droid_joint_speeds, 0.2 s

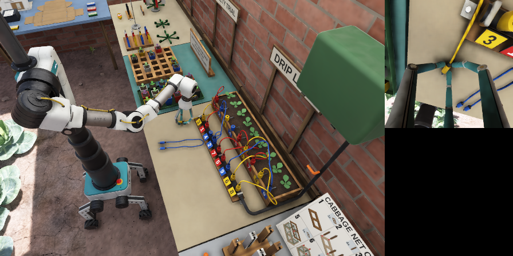R joints 48 -10 -52 54 38 -100 138, 567 93 13, -17 0 -98, 0 -100 0, 20, tips 0 -17 199, 13 8 198, -14 9 200. Torso joints 427. Base. Camera 476 -849 1156, 10 61 -79, 98 -18 -1

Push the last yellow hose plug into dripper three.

[0.00, 0.00, 0.00, 0.00, 0.00, 0.00, 0.00, 0.89, 0.000, 0.000, 0.000, -0.013, -0.012, -0.003, 0.000, 0.000, 0.000, 0.000, 0.000, 0.000, 0.00]
